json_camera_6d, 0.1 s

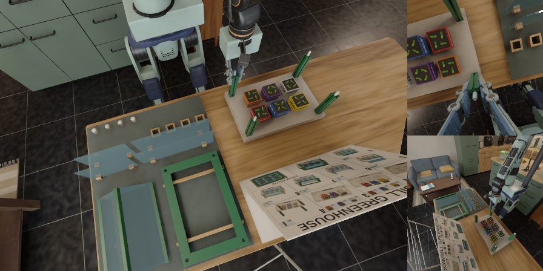R 103 -197 652, 5 38 93, -95 30 -7, 19. Base. Camera 673, -4 -37 -93
{"arm": {"position": [0.103, -0.197, 0.652], "rotation": [0.302, 0.878, -0.372, -0.952, 0.297, -0.071], "gripper": 0.019}, "base": [0.000, 0.000, 0.000]}

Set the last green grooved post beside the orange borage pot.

{"arm": {"position": [0.104, -0.193, 0.662], "rotation": [0.302, 0.877, -0.373, -0.952, 0.298, -0.071], "gripper": 0.011}, "base": [0.000, 0.000, 0.000]}
